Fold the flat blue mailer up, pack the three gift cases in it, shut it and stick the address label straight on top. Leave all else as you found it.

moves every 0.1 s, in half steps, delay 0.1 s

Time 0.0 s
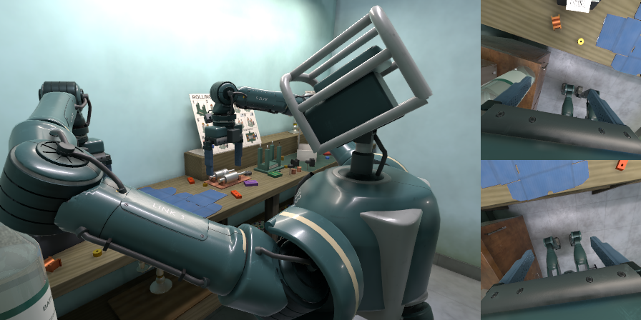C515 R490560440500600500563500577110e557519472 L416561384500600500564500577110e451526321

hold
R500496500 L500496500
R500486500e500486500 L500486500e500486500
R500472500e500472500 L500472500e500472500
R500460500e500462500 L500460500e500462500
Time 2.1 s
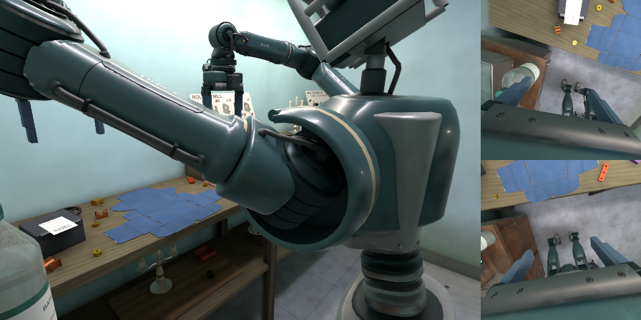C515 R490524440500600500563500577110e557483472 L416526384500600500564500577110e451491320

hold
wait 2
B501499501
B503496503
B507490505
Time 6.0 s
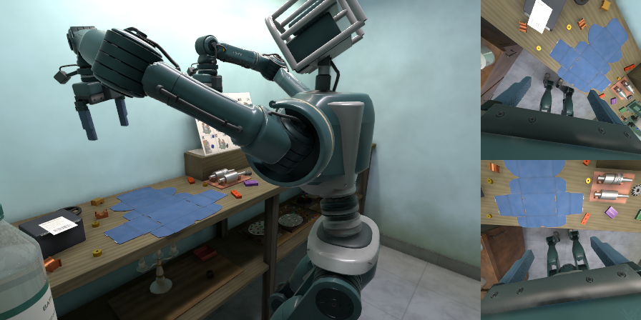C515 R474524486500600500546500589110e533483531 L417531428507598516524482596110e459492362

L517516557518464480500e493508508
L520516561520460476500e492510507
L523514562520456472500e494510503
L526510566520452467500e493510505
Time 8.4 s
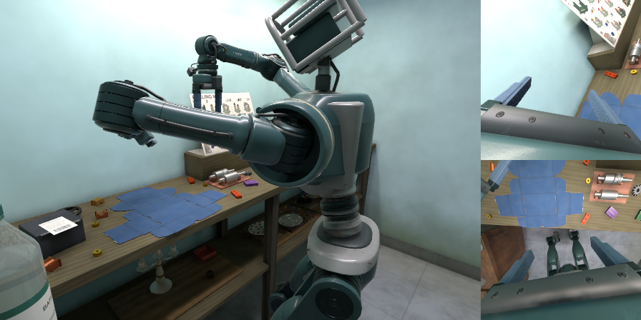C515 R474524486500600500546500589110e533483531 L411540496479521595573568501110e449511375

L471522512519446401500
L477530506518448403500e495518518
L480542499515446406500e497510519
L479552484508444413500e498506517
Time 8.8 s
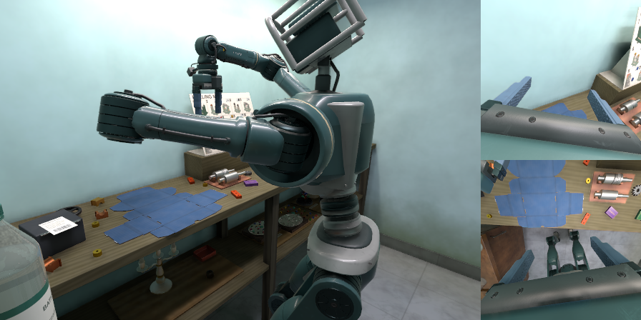C515 R474524486500600500546500589110e533483531 L406545497463530588593510536110e448515378

L472564460491446436500e499504511
L463566437473456462500e501496503
L467562423458470477500e503486499
L475556416452480483500e504478500
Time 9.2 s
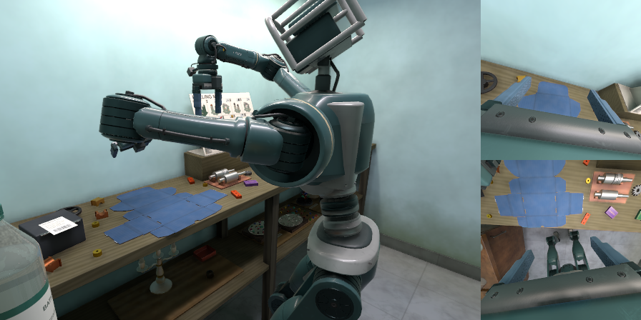C515 R474524486500600500546500589110e533483531 L400559487451557566570481569110e448515381

L488550416454486484500
L500542420458488482500
L509536425461492479500
L515528433464496478500e504488497
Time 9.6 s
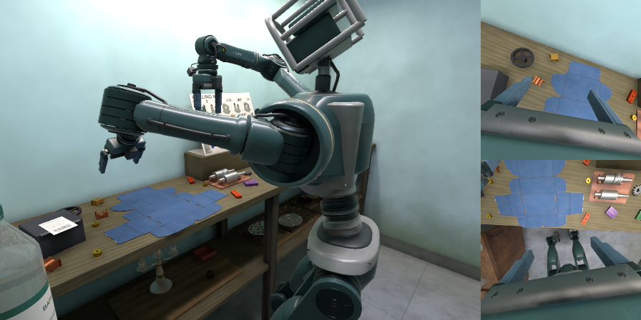C515 R474524486500600500546500589110e533483531 L398570467457583534561499579110e448511380

L519522440468498478500e504484502
L522516451475500480500e504486502
L523510458478502481500e503490499
L520508463482502483500e503492499
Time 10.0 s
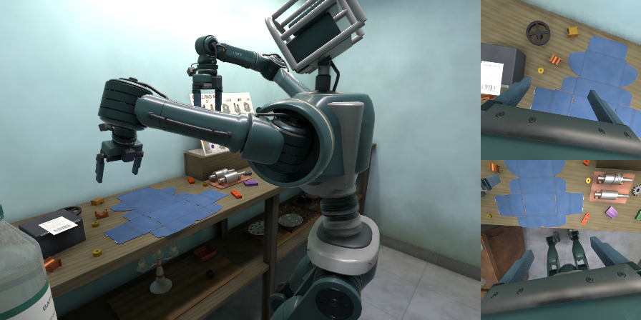C515 R474524486500600500546500589110e533483531 L402573457469593518561505579110e449509380

L518506471485502485500e502494501
L514504478490502490500e501494503
L510500485493500492500
L507500492496500495500
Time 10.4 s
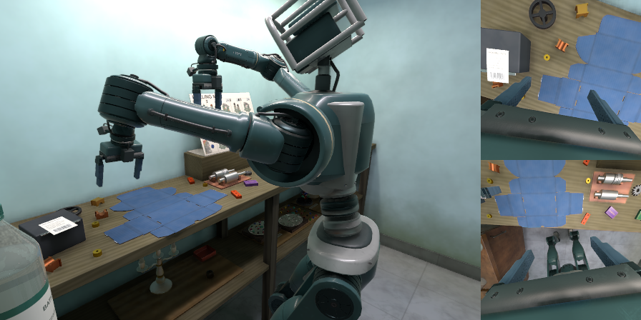C515 R474524486500600500546500589110e533483531 L406574451479597509563507578110e449507379

L504500497
hold
hold
R488530505503502504460 L500516500500500500460
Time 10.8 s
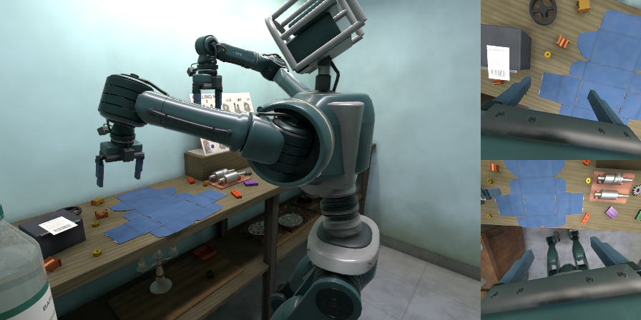C515 R474524486500600500546500589110e533483531 L407574450479598508563507577110e449507379

R474564511505506507460 L498532499500500500460
R464586517505510507460 L498538499501500498460
R460596519506510510463 L497530501501500498460
R460600519507510513500e483530507 L500516500500500500460
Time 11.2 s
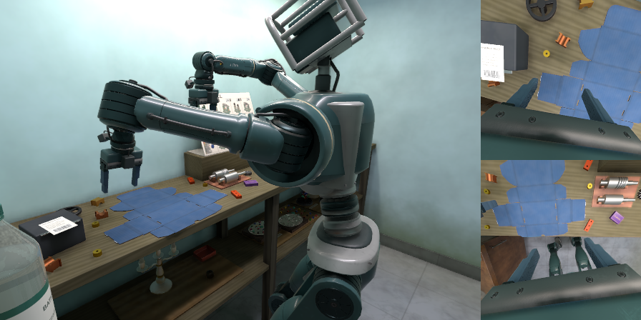C515 R467541489494600504551499586079e529490533 L406581450480598508563506577077e448511380

R461600518507510513500e480530503 L502506501500500500460
R459600517508510511500e475534500 L500500500500500500460
R458600518508510511500e472538496 L500500500500500500460
R458598518508510511500e472540494 L500500500500500500460
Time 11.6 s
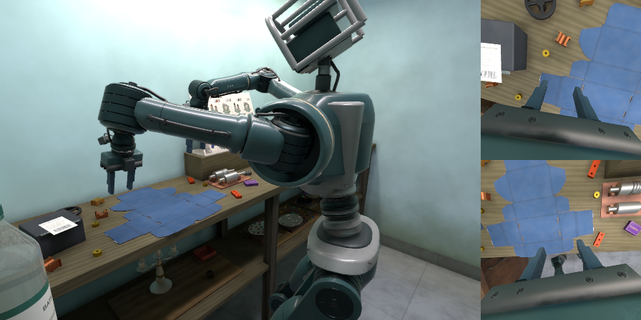C515 R459561493487599510557499582060e526495533 L406582450480598508563507577045e448511380

R461594518505510512500e473540492 L500500500500500500460
R467578514504508509500
R475558512505506507500
R487530507
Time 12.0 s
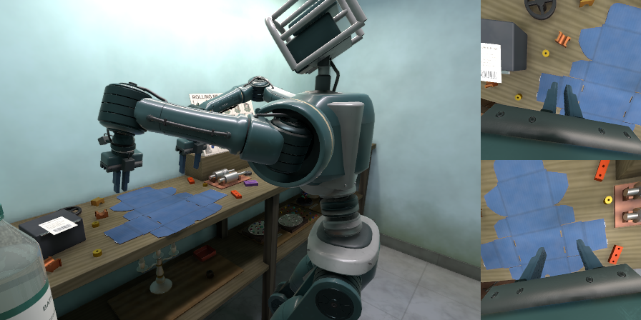C515 R451580496481597515562500578060e520503532 L406582450480598508563507577009e448511380

R497510501
hold
hold
R498524504 L495528504499502502500
R496550507 L491558509495504504500
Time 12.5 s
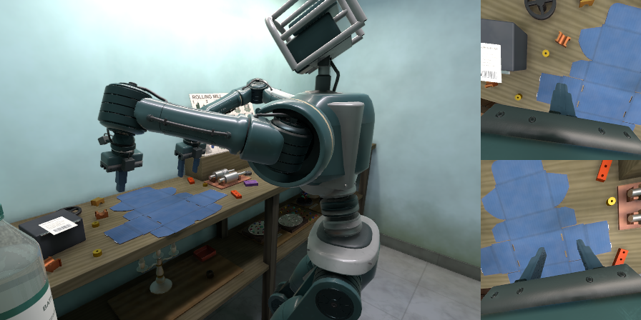C515 R450582497480597516563500578060e518506531 L406582450480598508563507577000e448512381

R496572507 L484580512493506505500e494530536
R493580508 L484584512494506506500
R496580507 L487572511495504504500
R495570504 L491554509496502503500
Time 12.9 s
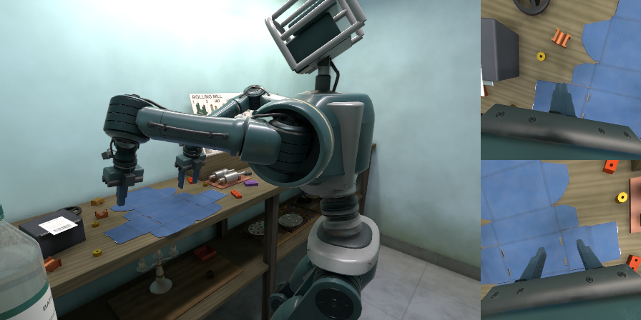C515 R449596498480597516563500578060e515513531 L404597453477597505566512575000e447518387

R498554504 L495528504498502504500
R498540504
R499532502
R500526500
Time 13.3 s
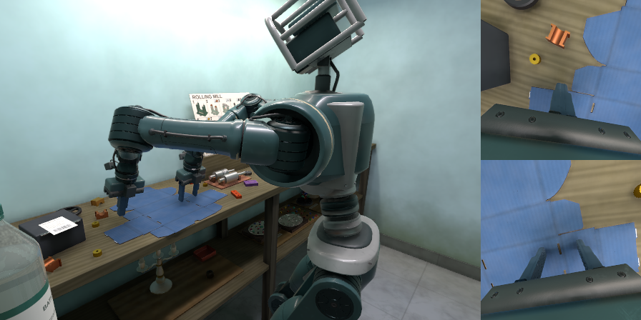C515 R449610500480597517563500578060e513522529 L403605454475597504566514573000e447522390

R501518498
R500518500498500499500
hold
hold
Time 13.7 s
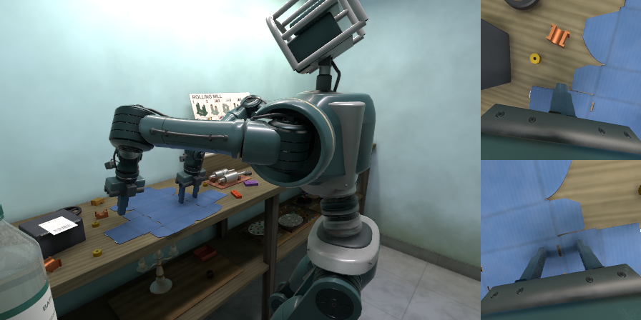C515 R449610499479596516563500578060e513522530 L403604453475597504566514573000e447522390

hold
hold
L496502503
L495502502
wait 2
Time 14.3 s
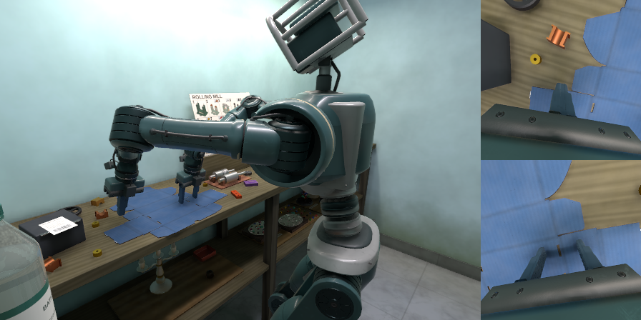C515 R449610499480597516563500578060e513522530 L403604454475597504566514573000e447522390

hold
R500514500
R501512498
R507510492500502500500
R513510484500504500500
R524510472498504499500
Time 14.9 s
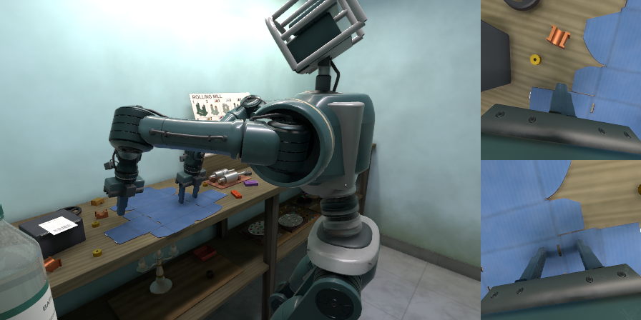C515 R449610499479596517564500577060e513521529 L402605454475597504566514573000e447522390

R531512464498506499500
R528512465
R521512473497504496500 L500502500
R516512483
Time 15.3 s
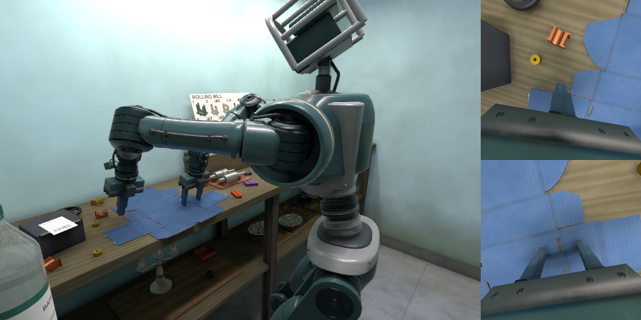C515 R453610493479596518566500575060e512520528 L402604454475597504566514573000e447522390

hold
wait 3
R507510495
R512510491e497500496
R514510487e499496497
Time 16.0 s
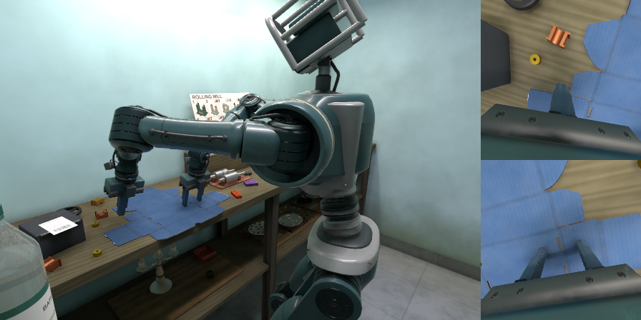C515 R454610492480596518567500574060e512520528 L402605454475597504566514573000e447522390

R517510486
R517510486
hold
hold
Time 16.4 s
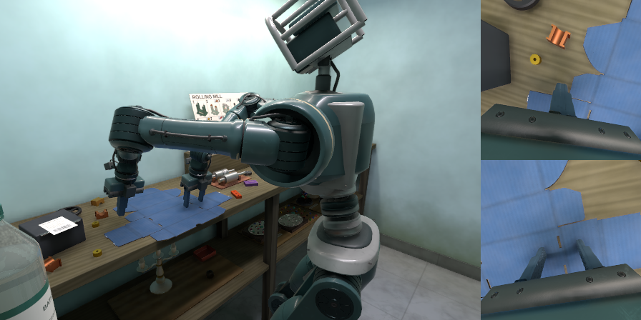C515 R456610491480596518567500574060e512519527 L402605454475597504566514573000e447522390

hold
R504510497 L498516504
R502508501 L499534506
R500508500 L501540507
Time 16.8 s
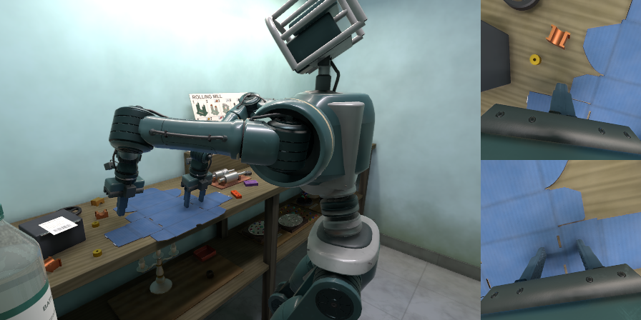C515 R456610490480596518567500574060e512519527 L402607454475597504566514573000e447524391

L501536503
L499522502
hold
hold
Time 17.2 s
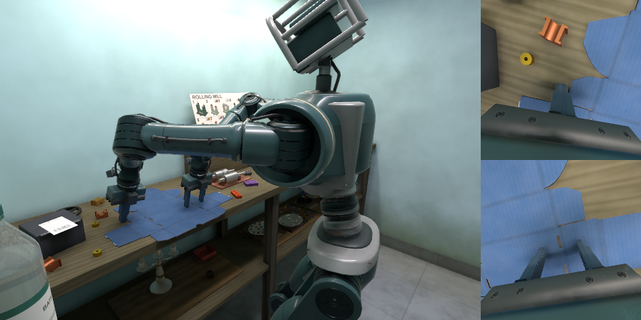C515 R456610490480597517567500574060e512519527 L403612455475597504566514574000e447527392

L505508503
L511506506
L518504509
L519500510501502498500
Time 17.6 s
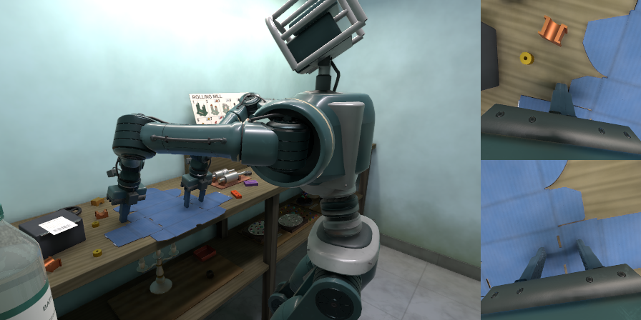C515 R456610490481597517567500574060e512519527 L403612455474597503566515574000e447527392

L513490509506502494500e500486496
L510480507510502490500e499488486
L514470512512500486500
L521466520515500485500
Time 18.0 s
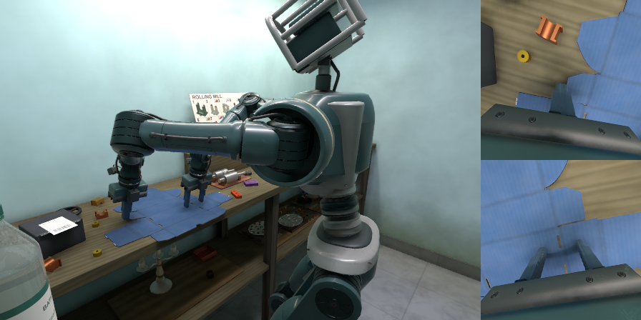C515 R456610490481597517567500574060e512519527 L405609456478597508567509574000e447525391

L529468531514502487500
L538478539511502488500
L545494547
L544508549503502495500
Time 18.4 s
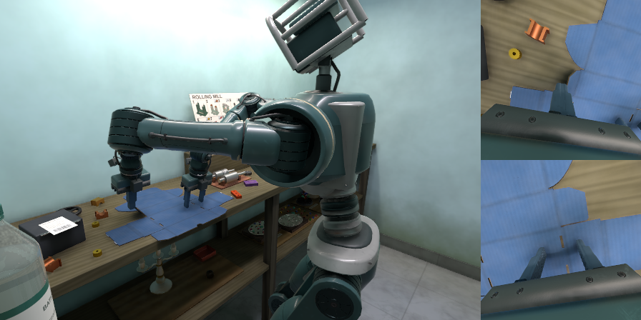C515 R456610490481597517567500574060e512519527 L412602463486598516567497574000e447523390

L536520542506500494500e503504524
L531530535509500491500e501518514
L522538526510500490500e501526507
L514538517509500491500e499528502
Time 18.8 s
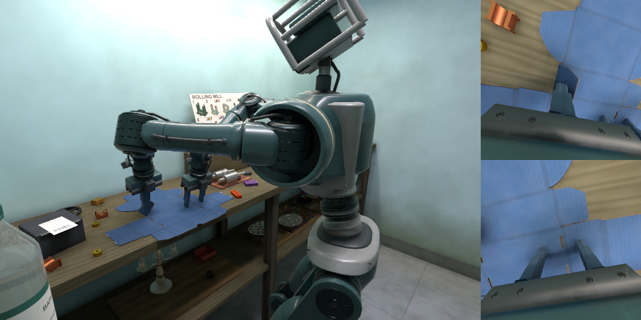C515 R456610490481597517567500574060e512519527 L419606470491597520567491573000e447525393

L505524507
L501504503503500499530
L498476499
R501504503500500500460 L497448496500500500540
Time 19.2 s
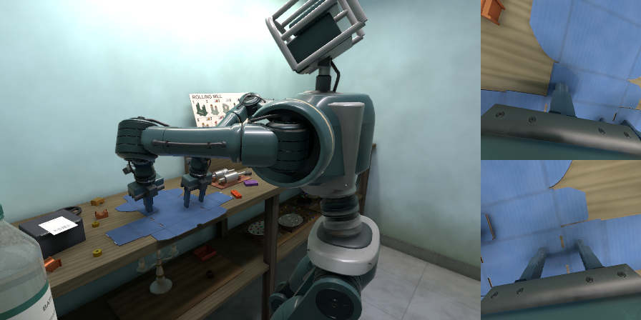C515 R456610490481597517567500574060e512519527 L420610472493597524567487573002e447529394

R495484509500500500460 L504434488499500502540
R490464522500500500460 L512438477496500507540
R492458544502500496460 L529468459492500514540e503450465
R498468567505500491462 L542508448490500519540
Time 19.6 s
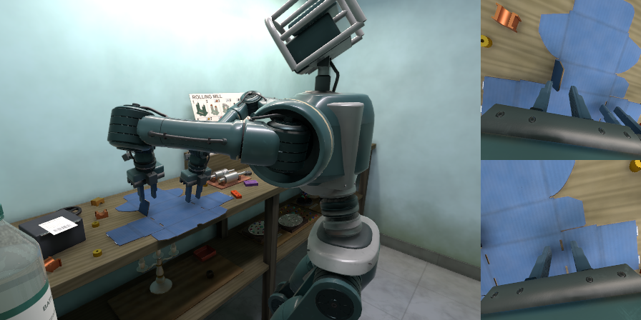C515 R455605494481597517567500574033e513517529 L422597468489597522567491573038e447521389

R504486582508500486500 L533544461492500514540
R506502585509500484500 L514562483494500506538
R506518569507502488500 L502558496
R504530548505502491500 L500542500500500500500
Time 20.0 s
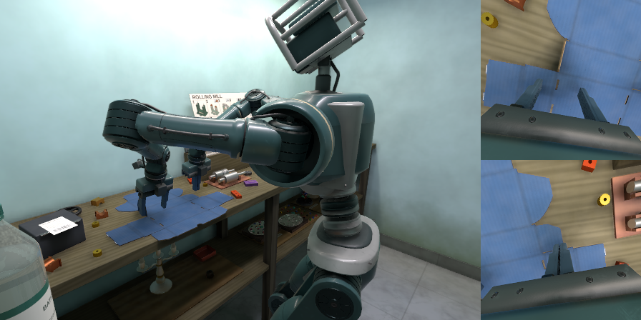C515 R456603511491597522566489574000e517516534 L427606461481597517568501574074e447519385

R502538522 L500534500
R498538504 L500530500
R498526499 L500520500
R497510501
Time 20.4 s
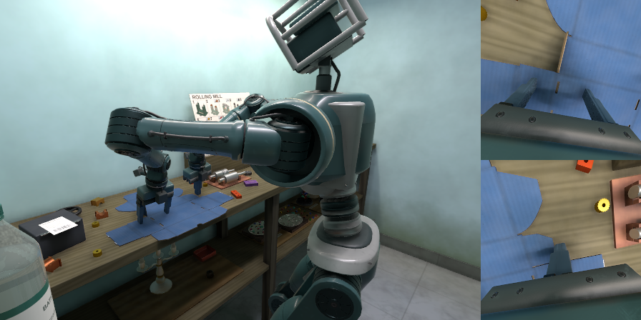C515 R456611515494597524566486573000e517521534 L427611461480596518568500574089e447523386

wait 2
R497502494
R495496488500502500500
R493486487495502504500
R492476489491502509500
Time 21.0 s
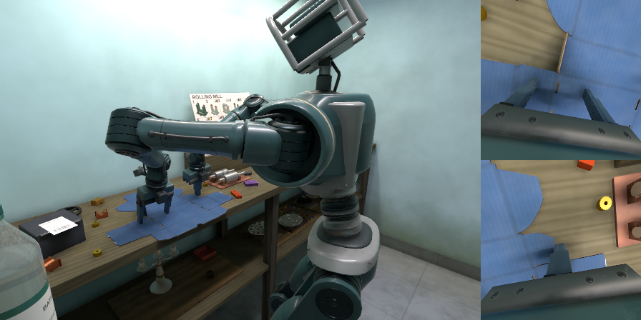C515 R456611514494597524567486573000e516521533 L427611461480596518568500574089e447523386

R488470484484500512500
R482466479483498514500e517480516
R473468470486498513500
R465474459488500509500
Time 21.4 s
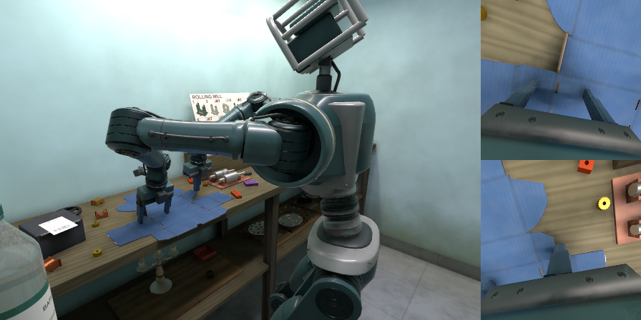C515 R455604512487598517568497573000e520518537 L427611461481596518568500574089e447523386

R458490452
R457510454496500503500
R461520459494500506500
R465530463491500509500
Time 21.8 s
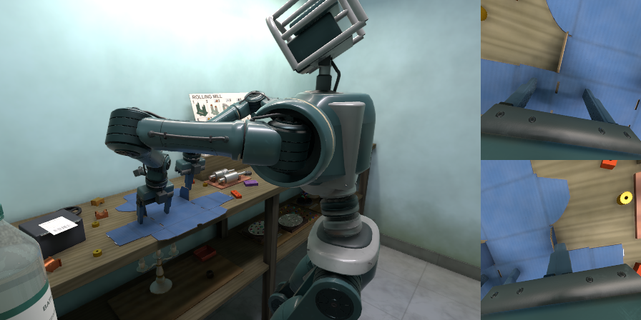C515 R446602502482598511568504573000e515519531 L427611461480596518568500574089e447523386

R475538475488500509500
R483536484489500508500
R491522495493500505500
R496504500
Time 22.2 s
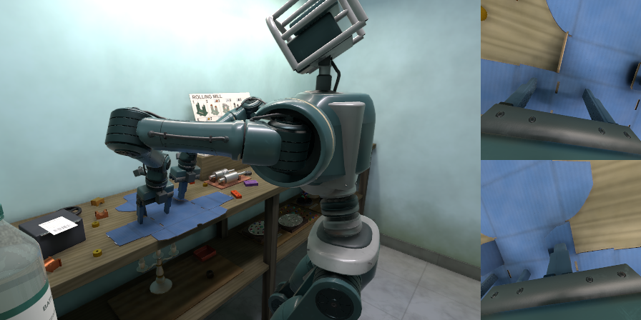C515 R442608498476597505568513572000e513524530 L427611461480596518568500574089e447523386

R498474504494500506500
R501448503486500513500
R512434495483500516500
R527436483482498513500e543462542
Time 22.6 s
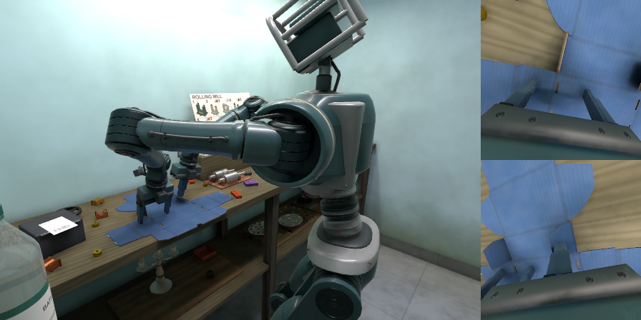C515 R442601498469595498566523571000e519520537 L427611461480596518568500574089e447523386

R546458461486498506500 Le500504509
R564482441489498499500
R571498431492498493500
R571504431496498491500
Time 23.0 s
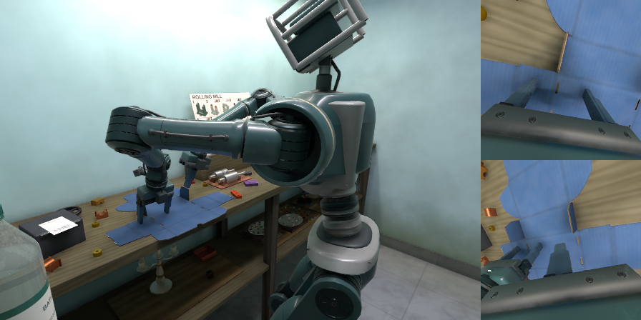C515 R452593489465593489564533569000e524515541 L427611461481596518568500574089e447522386

R569512431499496486500
R567520430504496480500
R563526429508498477500
R562532431512498477500e450500437
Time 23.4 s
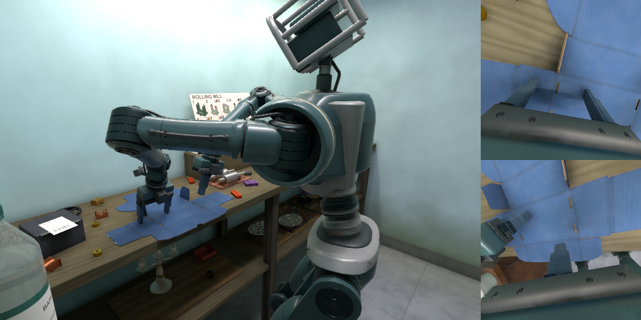C515 R469596472477597488566525571000e518514535 L427611461480596518568500574089e447522386

R558538438518498483500e449498427
R550544450523500492500e451500422
R530550469520502497500
R514554487516502500500
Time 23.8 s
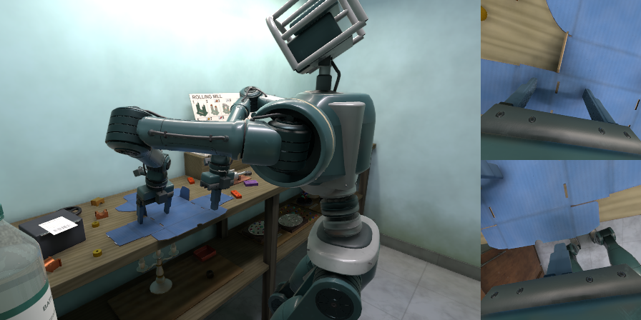C515 R480603460486599500568509573000e510513522 L427611461480596518568500574089e447522386

R504552497511500501500
R498546499508500502500
R497528501
hold
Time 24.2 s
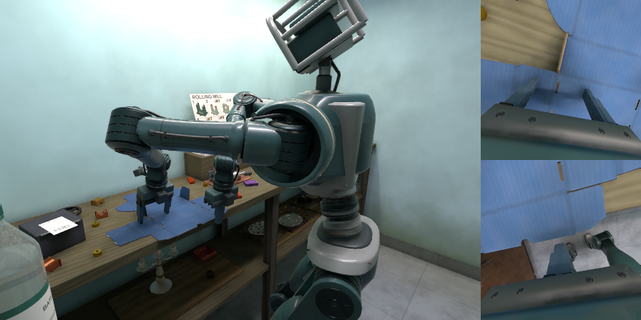C515 R482614458486598510568502573000e505519514 L427611461480596518568500574089e447522386

R496502503
hold
L500520500
R490500506 L500524500
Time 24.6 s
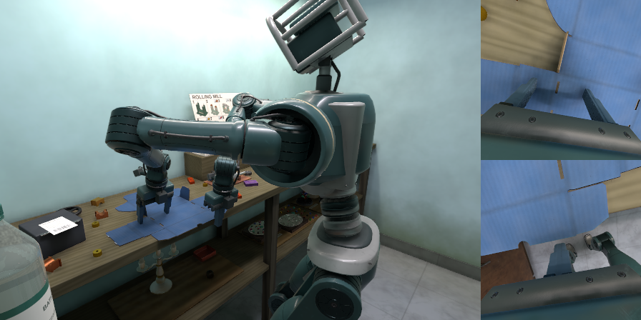C515 R482615458486598510568502573000e505520513 L427611461480596518568500574089e447522386

R483498511 L500528500
R477498513
R478498511 L500530500
R485490508
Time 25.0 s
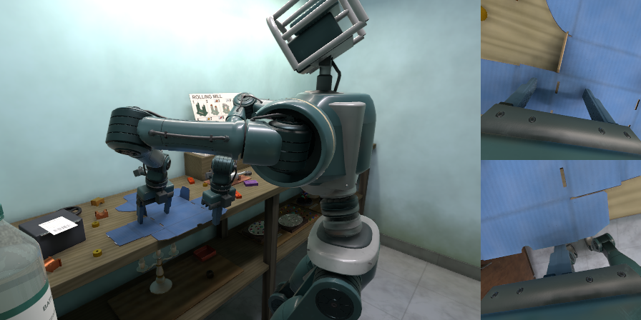C515 R479614460486599510568502573000e505519515 L427611461480596518568500574089e447523386

R486478509501500503500
R489474508500500504500
R489472508499502506500
R486470509498502508500
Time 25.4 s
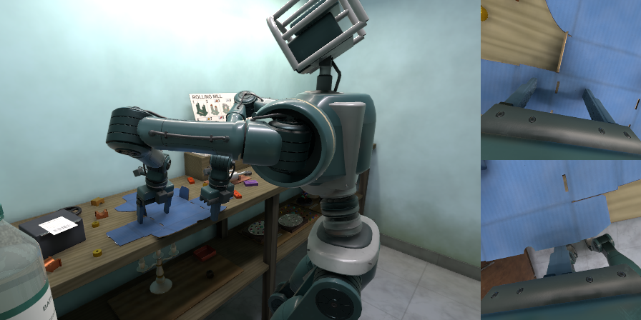C515 R478611460485598510568503573000e506517516 L427611461480596518567500574089e447523386

R483468511495500509500 L501528498
R480466516494500511500 L501524498
R473466524494502515500 L501520498
R466470529493502517500
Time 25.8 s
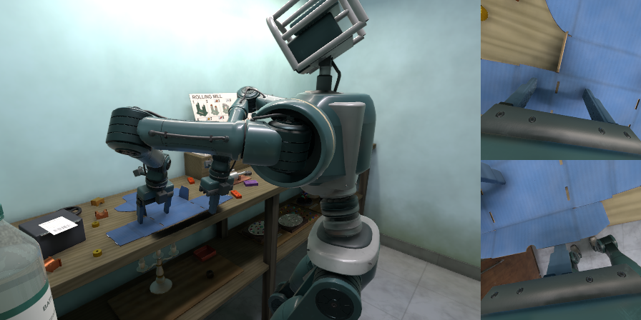C515 R476604462479598506568510573000e509513520 L427611461480596518567500575089e447523387

R461474534491500513500
R458484536486498509500
R456492540482498504500
R457504538480498503500e530514546
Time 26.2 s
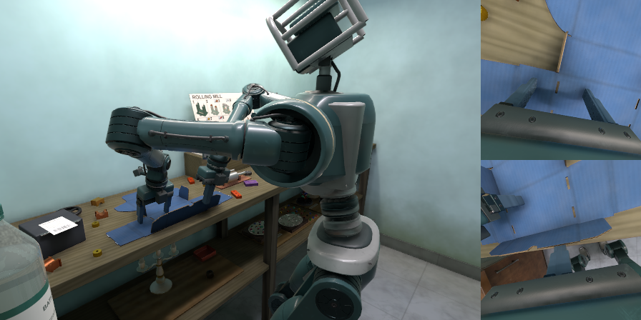C515 R470598468470595499566522572000e515511529 L427611461480596518567500575089e447523387

R458514536482498504500
R461522534488500505500
R468530530494500506500
R473536524499502506500 L502520496
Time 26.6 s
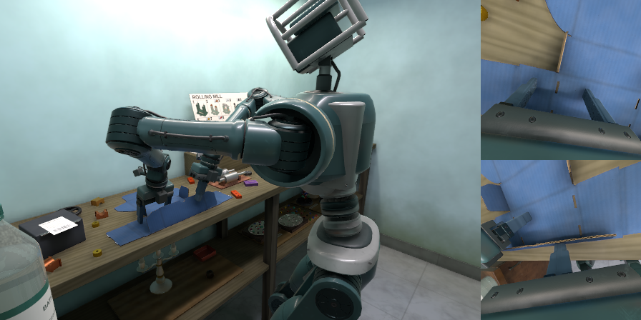C515 R462600475468594486565532569000e520515536 L427611461480596518567500575089e447523387

R481536519502502505500
R487530511
R490526510
hold
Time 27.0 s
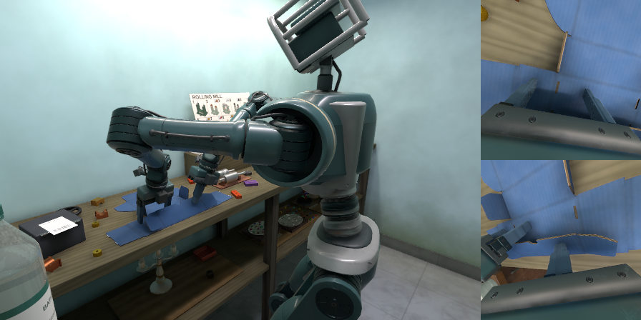C515 R459604478464592486563535569000e520518538 L427611461479596518567500575089e447523387

hold
hold
hold
hold
